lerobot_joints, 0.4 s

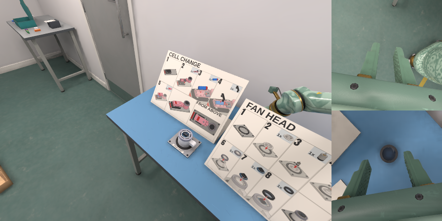R joints 98 77 -122 84 -101 40 0, 495 -541 71, 41 0 -91, -2 -100 -1, 54. L joints 52 76 -28 96 -119 104 -59, 486 450 275, 32 -27 -91, -65 -76 0, 24. Torso joints 325. Base. Head -15 44. Camera 151 -21 585, 69 -19 -69, -26 -97 0
{"right_j1.pos": 97.5, "right_j2.pos": 77.1, "right_j3.pos": -121.5, "right_j4.pos": 84.4, "right_j5.pos": -101.0, "right_j6.pos": 40.1, "right_j7.pos": -0.1, "right_grip.pos": 49, "left_j1.pos": 51.6, "left_j2.pos": 76.4, "left_j3.pos": -27.9, "left_j4.pos": 96.5, "left_j5.pos": -119.4, "left_j6.pos": 103.6, "left_j7.pos": -58.7, "left_grip.pos": 22, "t1.pos": 325.3, "forward.pos": 0.0, "left.pos": 0.0, "turn_left.pos": 0.0, "pan.pos": -14.9, "tilt.pos": 44.0}

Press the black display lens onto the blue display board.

{"right_j1.pos": 95.7, "right_j2.pos": 75.7, "right_j3.pos": -121.4, "right_j4.pos": 82.7, "right_j5.pos": -99.7, "right_j6.pos": 38.1, "right_j7.pos": 0.1, "right_grip.pos": 49, "left_j1.pos": 51.7, "left_j2.pos": 76.3, "left_j3.pos": -27.9, "left_j4.pos": 96.4, "left_j5.pos": -119.4, "left_j6.pos": 103.6, "left_j7.pos": -58.7, "left_grip.pos": 22, "t1.pos": 325.3, "forward.pos": 0.0, "left.pos": 0.0, "turn_left.pos": 0.0, "pan.pos": -14.9, "tilt.pos": 44.0}
